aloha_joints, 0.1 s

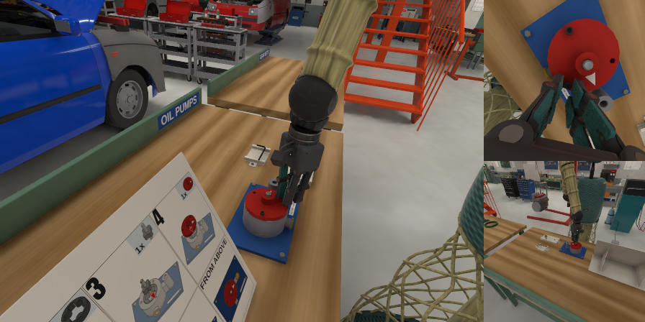R joints 141 1 23 126 -42 -23 23, 558 -55 92, 0 0 -100, 56 -83 0, 16. Torso joints 673. Base. Camera 633 423 477, 8 -83 -55, -99 -14 8
[2.463, 0.025, 0.400, 2.206, -0.736, -0.399, 0.408, 0.14, 0.673, 0.000, 0.000, 0.000]

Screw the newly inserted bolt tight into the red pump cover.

[2.418, 0.123, 0.456, 2.198, -0.930, -0.484, 0.050, 0.14, 0.674, 0.000, 0.000, 0.000]
